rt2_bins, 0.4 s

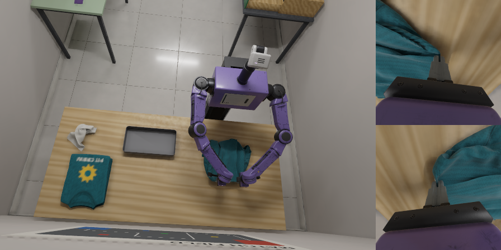R 599 -49 870, -1 0 -100, -100 -1 1, 4. L 598 103 870, -1 0 -100, 100 1 -1, 2. Base. Camera 851 -409 2479, -38 7 -92, -5 99 10

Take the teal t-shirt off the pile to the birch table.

0 143 128 113 128 128 128 255 143 128 113 128 128 128 243 128 128 128
